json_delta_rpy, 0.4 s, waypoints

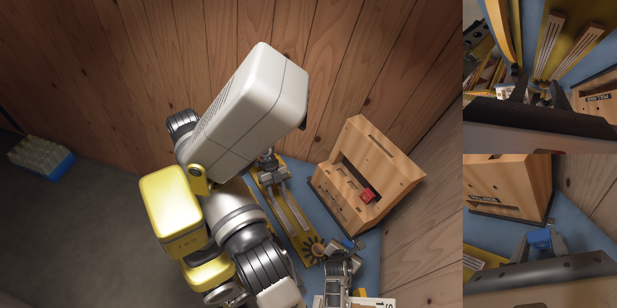R 453 -221 42, 73 30 -62, 39 -92 1, 40. L 318 41 84, -3 -64 -77, 100 -5 0, 44. Base. Camera -68 -329 1018, 27 55 -79, 89 -45 -1

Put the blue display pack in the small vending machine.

{"right": {"position": {"x": 20.7, "y": 77.3, "z": 124.6}, "rotation": {"roll": -2.6, "pitch": 2.4, "yaw": -14.9}, "grip": 0.34}, "left": {"position": {"x": 0.0, "y": 0.1, "z": 0.2}}, "base": {"forward": -0.3, "left": 0.0, "turn_left": 0.0}}
